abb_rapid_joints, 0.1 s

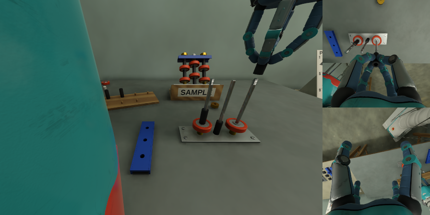R joints 123 57 -89 87 125 -98 -35, 447 -184 368, 0 0 -100, 0 100 0, 126, tips 0 -73 123, 72 0 123, 0 72 123, -72 0 123. L joints 114 57 -99 111 -66 73 82, 409 162 198, -1 0 -100, 98 22 -1, 9, tips 0 11 123, 12 0 123, 0 -12 123, -11 0 123. Torso joints 448. Base. Head 58 30. Camera 125 77 216, 46 74 -50, 85 -53 0
T_ROB_R: MoveAbsJ [122.7,57.0,-89.1,86.7,124.7,-97.9,-35.1], vmax, fine, tool0;
T_ROB_R: g_MoveTo 126.1;
T_ROB_R: Set_thumb [0.0,-72.6,123.2];
T_ROB_R: Set_index [72.4,0.0,123.3];
T_ROB_R: Set_middle [0.0,72.4,123.3];
T_ROB_R: Set_ring [-72.4,0.0,123.3];
T_ROB_L: MoveAbsJ [113.8,56.8,-99.0,110.9,-65.5,73.3,82.0], vmax, fine, tool0;
T_ROB_L: g_MoveTo 9.0;
T_ROB_L: Set_thumb [0.0,10.6,123.2];
T_ROB_L: Set_index [11.5,0.0,123.3];
T_ROB_L: Set_middle [0.0,-11.9,123.5];
T_ROB_L: Set_ring [-11.1,0.0,123.1];
Set_torso [448.1];
Set_base [0.0,0.0,0.0];
Set_head [58.1,29.9];

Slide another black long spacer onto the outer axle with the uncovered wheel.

T_ROB_L: MoveAbsJ [113.3,56.4,-99.2,111.0,-66.1,72.7,82.3], vmax, fine, tool0;
T_ROB_L: g_MoveTo 0.0;
T_ROB_L: Set_thumb [0.0,-3.0,115.3];
T_ROB_L: Set_index [-7.0,0.0,111.9];
T_ROB_L: Set_middle [0.0,9.3,110.8];
T_ROB_L: Set_ring [8.0,0.0,111.2];
